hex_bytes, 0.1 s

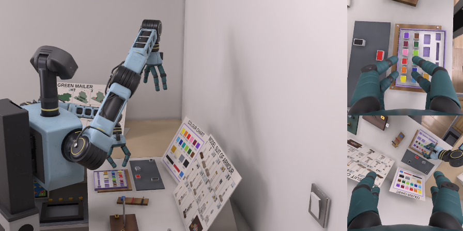R -78 468 1845, 0 100 0, -63 0 78, 112, tips 19 -66 131, 19 66 131, -19 66 131, -19 -66 131. L -222 866 1945, 15 89 -43, -97 5 -25, 27, tips 19 21 131, 19 -22 131, -19 -22 131, -19 22 131. Base. Camera 931, 1 31 95, 100 -2 0

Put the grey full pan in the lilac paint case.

8008008008008008000008008008008008008008008008008008008007A56D280D8197A67A3C2B800800800800800800800800800800800800800800800
